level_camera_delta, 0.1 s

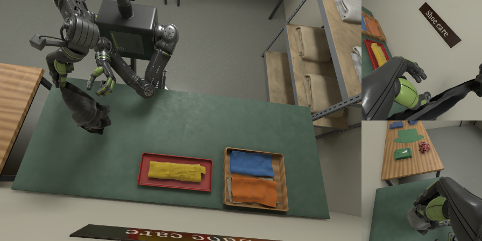R -362 538 311, -20 81 -55, -82 17 55, 0, tips 15 43 124, 25 50 125, 6 48 126, -10 43 56, -22 42 51. L -296 636 347, -47 5 -88, -88 -1 47, 29, tips 15 -25 124, 23 -69 125, 6 -69 125, -10 -40 66, -21 -39 59. Base. Camera 1005, 8 94 33, 100 -8 0

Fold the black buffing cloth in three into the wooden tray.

R500500500500500500500t505540476i493480490m497480486r500500500l501499501 L499500500500500500503t500502500i500499500m500499500r500500500l500500500 B500500500
